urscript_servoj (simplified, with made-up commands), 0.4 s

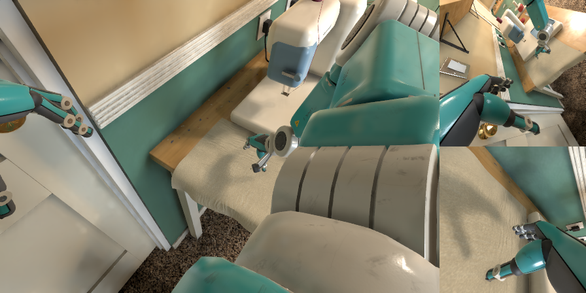R joints -33 98 -37 106 -33 -34 151, 195 -383 790, 2 -1 -100, 91 -42 2, 63, tips 10 -8 81, 13 70 82, 3 70 83, -9 70 81, -19 68 68. L joints 92 13 -53 115 87 -91 26, 247 -67 1109, 0 0 -100, -26 97 0, 63, tips 10 8 81, 14 -69 82, 3 -70 83, -8 -70 80, -19 -69 68. Torso joints 373. Head -55 52. Camera 81 -64 1257, 35 -50 -79, -82 -57 0
right: servoj([-0.5829, 1.7143, -0.6458, 1.8481, -0.5836, -0.5893, 2.6395])
right: rq_move(0)
right: set_thumb([0.010, -0.008, 0.081])
right: set_index([0.013, 0.070, 0.082])
right: set_middle([0.003, 0.070, 0.083])
right: set_ring([-0.009, 0.070, 0.081])
right: set_little([-0.019, 0.068, 0.068])
left: servoj([1.6131, 0.2209, -0.9289, 2.0080, 1.5181, -1.5818, 0.4497])
left: rq_move(0)
left: set_thumb([0.010, 0.008, 0.081])
left: set_index([0.014, -0.069, 0.082])
left: set_middle([0.003, -0.070, 0.083])
left: set_ring([-0.008, -0.070, 0.080])
left: set_little([-0.019, -0.069, 0.068])
set_torso([0.373])
set_head([-0.9605, 0.9077])

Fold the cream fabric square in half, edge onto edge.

right: servoj([-0.6150, 1.6930, -0.7913, 2.0814, -0.7327, -1.0229, 2.6173])
right: rq_move(94)
right: set_thumb([0.010, 0.007, 0.082])
right: set_index([0.013, 0.056, 0.083])
right: set_middle([0.003, 0.056, 0.083])
right: set_ring([-0.009, 0.057, 0.080])
right: set_little([-0.018, 0.059, 0.072])
left: servoj([1.6132, 0.2213, -0.9286, 2.0096, 1.5184, -1.5820, 0.4507])
set_head([-0.9621, 0.9052])
